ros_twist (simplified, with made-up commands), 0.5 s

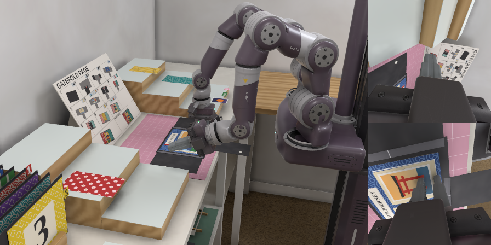R 422 -66 16, -6 0 -100, -100 0 6, 17. L 449 268 129, 90 0 -43, 43 0 90, 0. Base. Camera 162 1339 713, 21 -89 -41, -97 -24 2

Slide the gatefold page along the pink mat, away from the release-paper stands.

right_twist: {linear: {x: 0.106, y: -0.001, z: 0.005}, angular: {x: 0.00, y: 0.00, z: 0.00}}
right_gripper: {position: 0.017}
left_twist: {linear: {x: 0.000, y: 0.000, z: 0.000}, angular: {x: 0.00, y: 0.00, z: 0.00}}
left_gripper: {position: 0.000}
cmd_vel: {linear: {x: 0.000, y: 0.000}, angular: {z: 0.000}}
